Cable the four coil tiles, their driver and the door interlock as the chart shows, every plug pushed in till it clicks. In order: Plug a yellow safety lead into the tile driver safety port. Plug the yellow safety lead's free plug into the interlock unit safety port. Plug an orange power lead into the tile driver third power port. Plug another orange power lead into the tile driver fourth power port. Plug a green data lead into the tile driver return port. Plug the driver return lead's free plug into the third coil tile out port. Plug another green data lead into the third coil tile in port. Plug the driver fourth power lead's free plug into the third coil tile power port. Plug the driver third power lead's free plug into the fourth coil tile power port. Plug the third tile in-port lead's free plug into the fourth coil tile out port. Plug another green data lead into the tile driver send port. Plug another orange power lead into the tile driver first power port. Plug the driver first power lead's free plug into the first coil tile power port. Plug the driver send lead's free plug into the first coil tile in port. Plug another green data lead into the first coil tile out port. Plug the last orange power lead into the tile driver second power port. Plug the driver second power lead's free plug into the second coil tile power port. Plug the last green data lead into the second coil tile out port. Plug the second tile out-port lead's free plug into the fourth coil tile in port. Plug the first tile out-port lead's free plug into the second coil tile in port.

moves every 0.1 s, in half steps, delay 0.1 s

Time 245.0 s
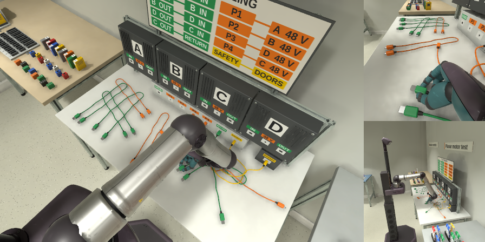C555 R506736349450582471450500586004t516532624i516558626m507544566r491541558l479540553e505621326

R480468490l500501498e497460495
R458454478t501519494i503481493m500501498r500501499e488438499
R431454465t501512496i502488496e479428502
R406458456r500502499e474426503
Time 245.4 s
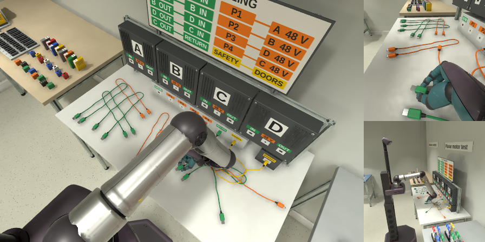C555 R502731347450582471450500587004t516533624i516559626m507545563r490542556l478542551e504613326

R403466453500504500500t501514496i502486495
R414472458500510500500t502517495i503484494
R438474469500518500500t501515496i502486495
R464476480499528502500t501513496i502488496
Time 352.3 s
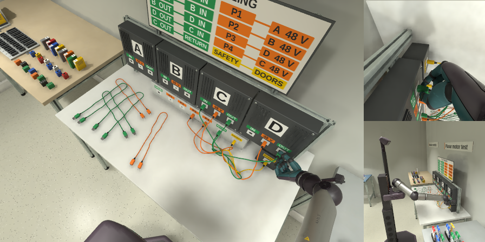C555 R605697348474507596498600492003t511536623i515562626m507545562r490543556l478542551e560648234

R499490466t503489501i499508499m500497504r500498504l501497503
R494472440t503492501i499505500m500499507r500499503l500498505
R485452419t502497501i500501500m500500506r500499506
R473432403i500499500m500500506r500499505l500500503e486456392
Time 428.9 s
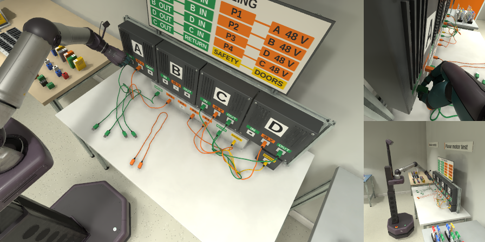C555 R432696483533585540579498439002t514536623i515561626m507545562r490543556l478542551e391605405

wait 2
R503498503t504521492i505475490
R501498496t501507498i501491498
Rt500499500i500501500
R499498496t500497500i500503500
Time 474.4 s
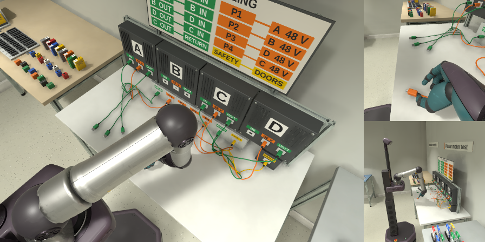C555 R462726349448582476459501591015t514526624i515568625m506544574r490540566l479540559e497601318

R474540491501498502500
R464552486e519554497
R466550487
R474536489
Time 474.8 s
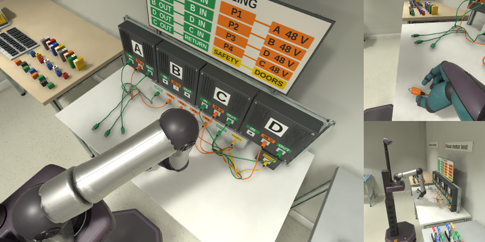C555 R458733348447582476458500591015t514526624i515568625m506544574r490540566l479540559e499607318

hold
hold
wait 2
Rt500504500i500495500
hold
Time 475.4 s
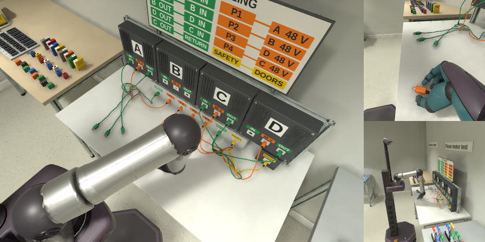C555 R456736347447582476458500591015t515526624i515568625m506544574r490540566l479540559e500610318

Ri500495500
Rt499504500i500495500
Rt499504500i501495500
Rt499504500i501495500
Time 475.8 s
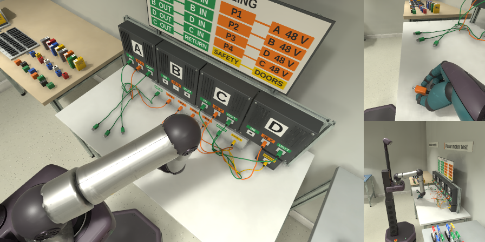C555 R456736347447582476458500591007t516530624i515562626m506544574r490540566l479540559e500610318

Rt499504500i501494500
Rt499503499i500497499
Rt500510497i502490496m500500498r500500498l500500499
Rt501518494i503483493m500500497r500500497l501500497
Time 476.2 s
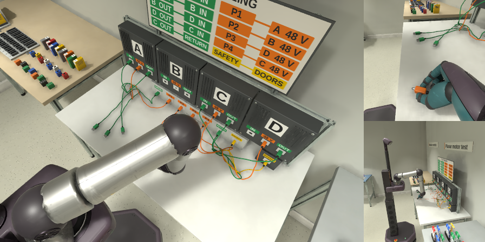C555 R456736347447582476458500591005t516532625i516558626m506544574r490540566l479540559e500610318

Rt501520492i503482492m500500497
Rt500514496i501488496m500500497r500500497
Rt499508498i500493498m500500497r500500497l500500498
Rm500500497l500500498
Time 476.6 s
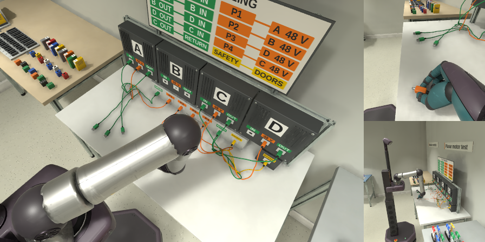C555 R456736347447582476458500591003t516533624i516558625m506544570r490540562l479540556e500610318

Rm500500497r500500497l500500498
Rm500500497l500501498
Rm500500497r500501497l500501498
R501490498
R500470500m500500497r500501498l500501498
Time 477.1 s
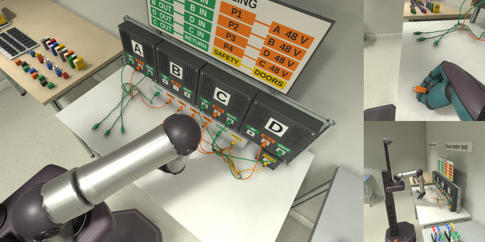C555 R456736347447582476458500591003t516533624i516558626m507544566r490541558l479541553e500610318

R501450502500504500500
R502436507500510500500
R506434516500520500500t501508498m500501499r499501499
R510440525500532500500e498446460
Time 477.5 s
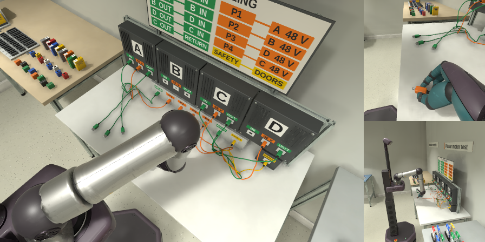C555 R456728348447582478461500592003t515533624i516559626m507544564r490541557l478541551e498601316

R514450533500542500500e505460450
R517462538500548500500e514476442
R518472540500550500500
R520476541500550500500
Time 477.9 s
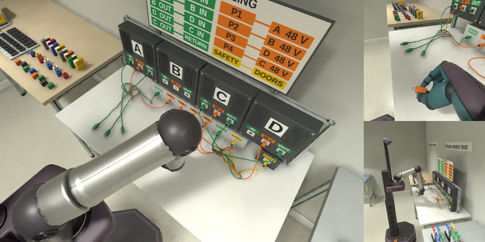C555 R458721354443582490482500598004t515533624i516559626m507545563r490542556l478541551e500596308

R518480540500550500500
R518480540502550501500
R516480540502550501500
R516480540502550501500
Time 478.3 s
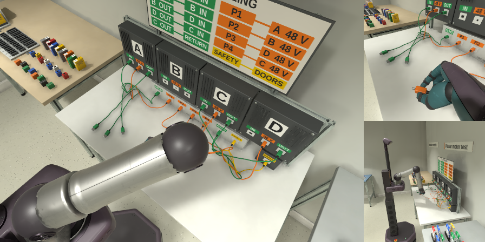C555 R461718361443582506509500600004t515533624i516559626m507545563r490542556l478541551e503597298

R516478540500550500500
R512480539499550502500
R512480539499550502500
R514482541500550500500
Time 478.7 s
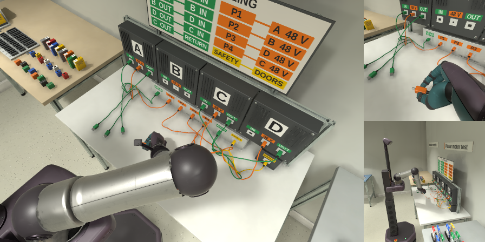C555 R464714369445581521535500594004t515533624i516559626m507545563r490542556l478541551e505598294

R516482542498550499500
R518482542499552498500t502508498r500501499
R516482542499552498500t502510497i502489496
R516482542501552498500t502512496i502487495
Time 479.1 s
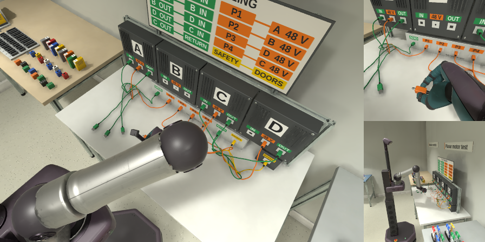C555 R466712376453581534559500581004t516533624i516559626m507545563r490542556l478541551e498591307

R516480540501550498500t501514495i502486494
R516480542500550500500t502516494i503485494
R516480542500550500500t501518493i503483493
R514480541500552500500i503482493
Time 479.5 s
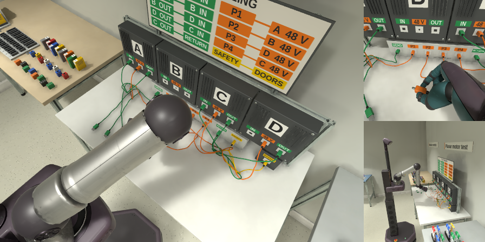C555 R469709383464581546579500562003t517533624i516558625m507545563r490543556l478541551e490587318

R513480543500552500500t501518494
R513480543501550498500
R511480542501550498500
R511480542500550500500
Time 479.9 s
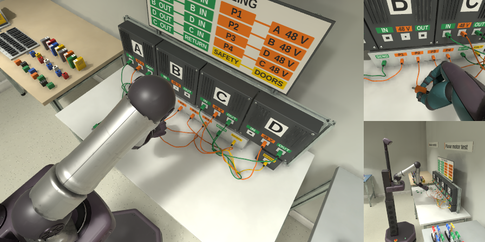C555 R472706391478581554593500538003t516534624i516558625m507545563r490543556l478541551e481585328

R511480542500550500500t501516495i503484494
R513480545500550500500t501514495i503485494
R513480545500550500500t501516494i503483493
R513480543500552500500t501518493i503481492
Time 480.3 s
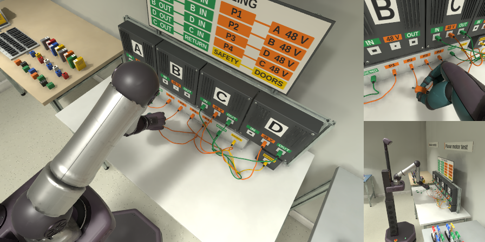C555 R475703398493581558599500512003t516533624i516558625m507545563r490543556l478541551e473583335

R511480542500552500500t501516495i502484494
R511480542500550500500t501510497i502490496m500500499
R511480544498550499500t500507498i501492497e474522534
R513480545498550499500
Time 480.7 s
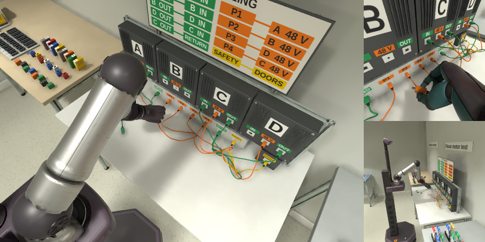C555 R477700406510581558599500484004t516533624i516558625m507545563r490543556l478541551e467585341

R512480547500550500500i501492498
R514480547500552500500
R515482550500550500500
R521484553500546500500
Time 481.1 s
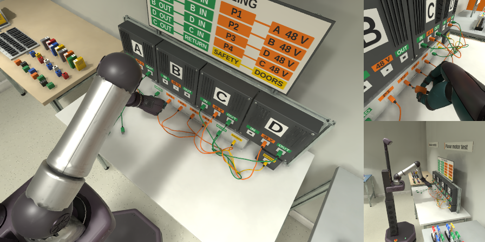C555 R480697414525581553590499457004t516533624i516558625m507545562r490543556l478541551e464590346

R526490555500540500500
R532494557500532500500
R537500554500522500500
R536502549
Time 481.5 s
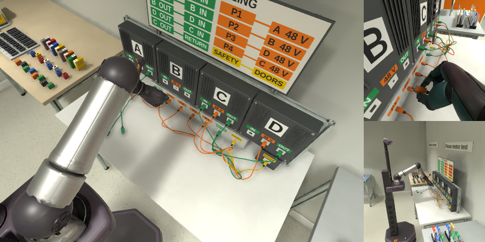C555 R485695423536581546579499439004t516533624i516558626m507545562r490543556l478541551e461598352

R531504538t501509497i502489496m500500501
Rt501507498i502491497
R508500508502500501500
Rt501508498i501492497
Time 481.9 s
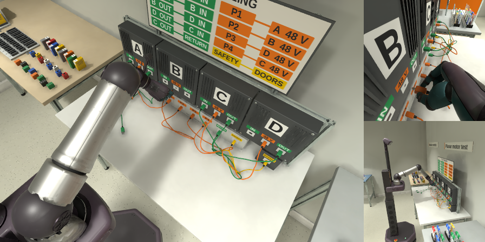C555 R489696429538581544577499436004t516533624i516558625m507545563r490543556l478541551e461602353

hold
hold
hold
hold
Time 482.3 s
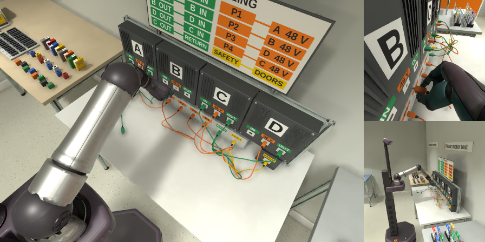C555 R489696429537581545577500436004t516533624i516558625m507545563r490543556l478541551e461602353

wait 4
R509498505495500505500
R518496511492500508500
R521496514492500508500
R516498511
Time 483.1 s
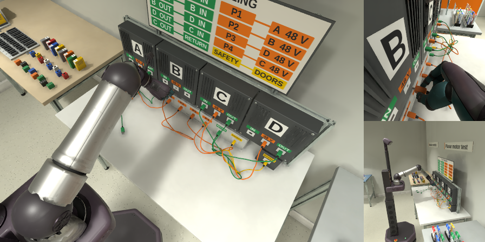C555 R490696430535583543577500436004t516533624i516558625m507545563r490543556l478541551e462604353

R512498509
R511498507
hold
R506498502
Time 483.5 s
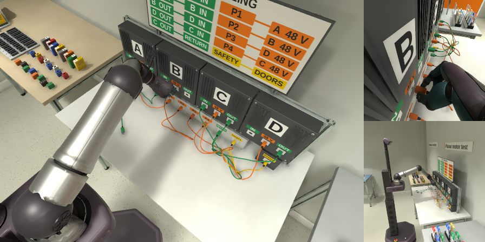C555 R492696432534585541577500436004t516533624i516558625m507545563r490543556l478541551e462605354

hold
Rt501510498i501490497
Rt502512497i502488496
Rt502514496i502486495
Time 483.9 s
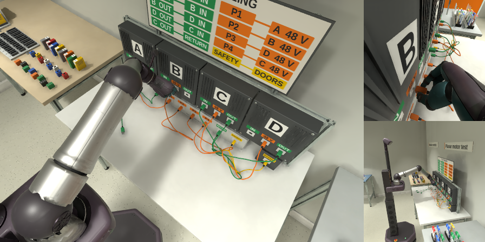C555 R493696432534585541577500436004t516533624i516558625m507545563r490543556l478541551e462606354

Rt503515495i503484494
Rt503520492i504479491
Rt504527488i505472486
R500498500t504527488i505471485
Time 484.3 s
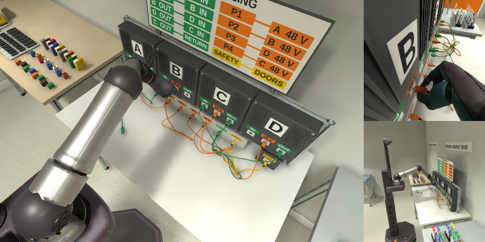C555 R493696432534584541577500436002t516534624i517558625m507545563r490543556l478541551e462606354

R501498502t504527488i505470484
R502498507
R506500510i506470485
R508500515
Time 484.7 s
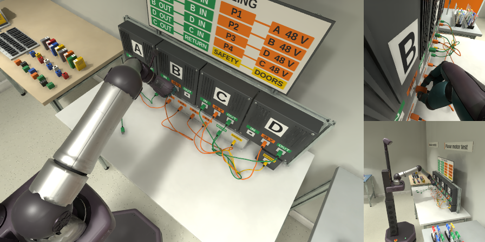C555 R493696433534585541577500436002t516535624i516558625m507545563r490543556l478541551e462606354

R510500517
R509498519
R510498517
R506498514
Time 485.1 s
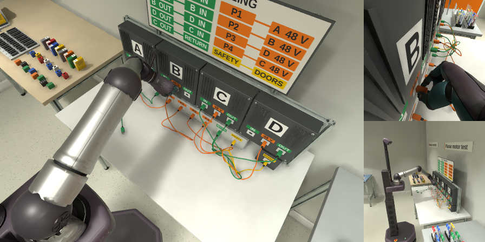C555 R494696434534585541577500436002t515536623i516559625m507545563r490543556l478541551e461608355

hold
hold
Rt504527488
hold
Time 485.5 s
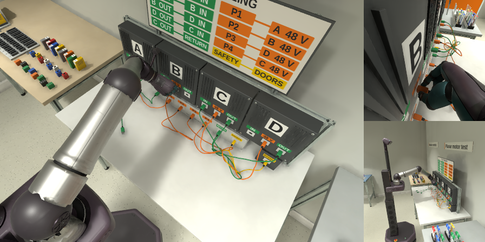C555 R494696435534585540577500436001t513536623i516560626m507545563r490543556l478541551e461609355

hold
R502500501t503514495i503483494
R499500496t501500500i500499500
R500500494t501498500i500502500
R500498494t500496500i499503499
R495488488t501491500i500508499m500500502r500499502l500499502
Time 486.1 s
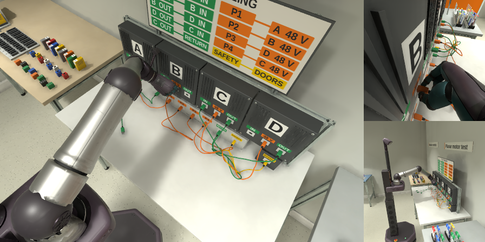C555 R494696435534584541577500436004t513535623i515562626m507545563r490543556l478541551e461608355

R487476480t502490501i500508499m500498506r500497503l500499504
R469462462t502493501i500505500m500499504r500498506l500499503
R453454446i500501500m499499507r500499504l501499505
R439454434i500499500m499500506l501499504
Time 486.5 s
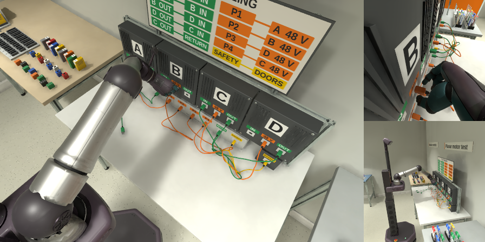C555 R491693432534584542577500437017t515525624i515570625m507544568r490540560l478540555e462601353

R431460425i500499500m500500502r500500502l501499504
R426470415m500500502r500500502l500500502
R420478406m500500502r500500502
R415486394r500500502l500500501
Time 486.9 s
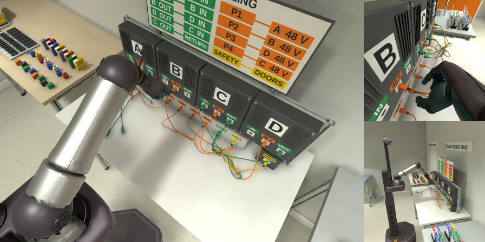C555 R480687420534584542577500437017t515525624i515569625m506543572r490540563l478539559e461590348

R412492389r500500502
R422496400r500500502
R437498419
R460498448
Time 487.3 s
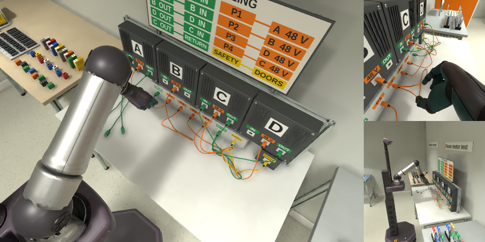C555 R467686404534584542577500437017t515525624i515569625m506543574r490540566l478539560e458582344

R481498472
hold
hold
hold
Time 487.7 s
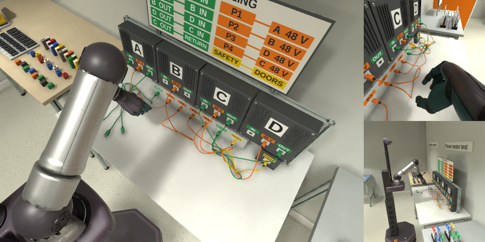C555 R464686399534584541577500436017t515525624i515569625m506543574r490540566l478539560e458581343

hold
R500500500502496499500
R499500510505490495500
R495500526511480491500e481498507
R488498542516468488500e466494511
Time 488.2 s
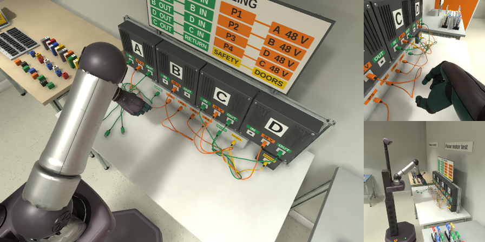C555 R464686401534583545580500440017t515525624i515569625m506543574r490540566l478539560e457581344

R478498558523454485500e453490514
R461498568525442484500e442488515
R441500573525428484500e434486515
R418502573523418485500e424486514
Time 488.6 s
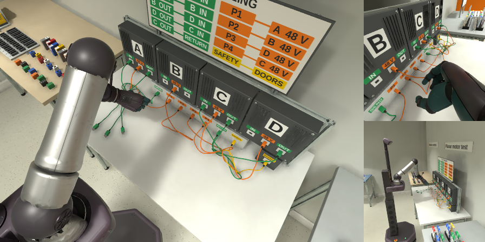C555 R458686412525574563593498464017t515525624i515569625m506543574r490540566l478539560e448579346

R396508561515410490500e418484511
R381516542506406493500e415482506
R372524519497408495500e414482503
R373534494488412497500e417482500
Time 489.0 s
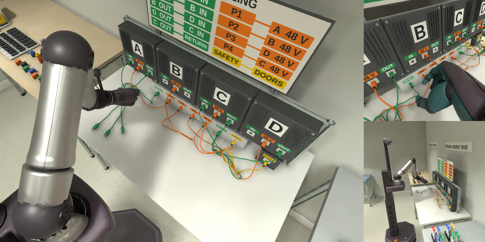C555 R440688421495569572599494513016t515525624i515569625m506543574r490540566l478539560e436576347

R381540474482418497500e422484495
R398542457476428496500e429486493
R419540449474438495500e441488490
R440534446474452495500e451488491
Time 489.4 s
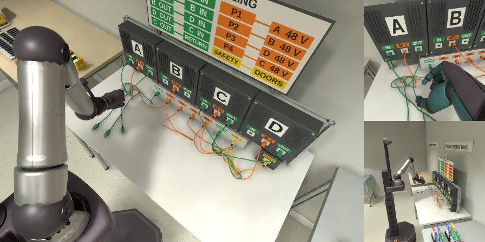C555 R422694416469576557585496552016t515525624i515569625m506543574r490540566l478539560e424574346

R459526453480464497500e463492492
R476516466486478496500
hold
hold
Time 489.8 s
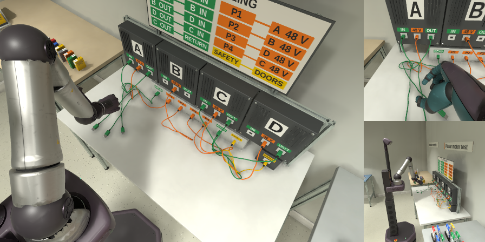C555 R416698410463582544576500565016t515525624i515569625m506543574r490540566l478539560e419573345

hold
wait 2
R499500498500498500500
R501502498500492500500
R501506498500482500500
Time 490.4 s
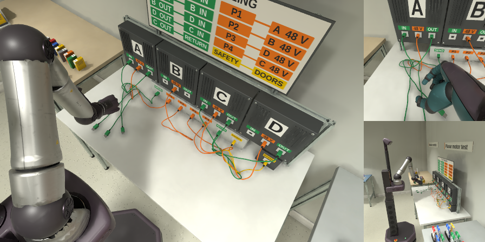C555 R416698409463582543575500566016t515525624i515569625m506543574r490540566l478539560e419573345

R503510497500470500500
R504514495500460500500
R502514494499458502500
R502514494499460502500
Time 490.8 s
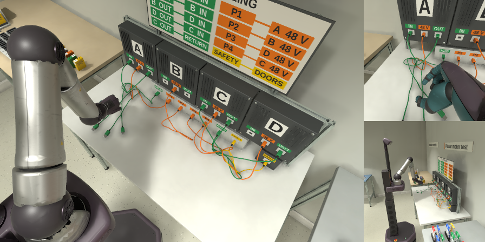C555 R416700409457582536564500577016t515525624i515569625m506543574r490540566l478539560e429575347

R501512496501462502500
R501512496502464501500
R501512496502464501500
R501512496500466500500
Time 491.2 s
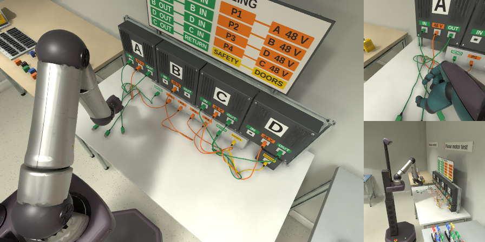C555 R416703409449582527547500588016t515525624i515569625m506543574r490540566l478539560e440578348

R501512496500466500500
R501512496500466500500
R501512496500464500500
R501510498500464500500
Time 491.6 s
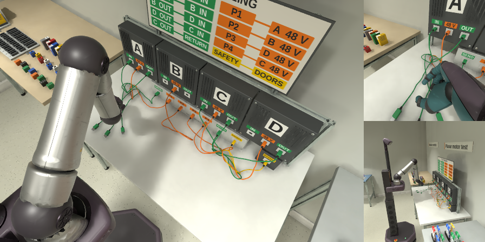C555 R415705408445582517529500596016t515525624i515569625m506543574r490540566l478539560e450581347

R501512498499464502500e569532490
R501510498499466502500e567534489
R501512496500466500500
R501512496502466501500
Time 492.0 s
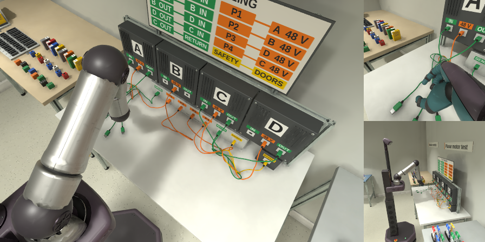C555 R415707408443582505510501599016t515525624i515569625m506543574r490540566l478539560e461586346

R501512496502466501500
R501512498502466501500
R501510498500468500500
R501512496500468500500
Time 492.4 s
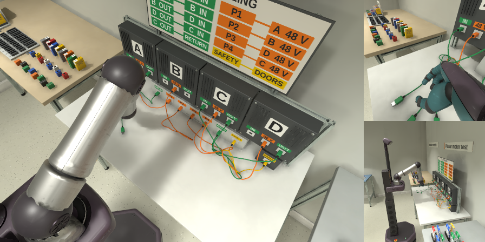C555 R415709407443582495492500600016t515525624i515569625m506543574r490540566l478539560e467591345

R499512496500468500500
R499512496500466500500
R497512495500466500500
R497512495500466500500
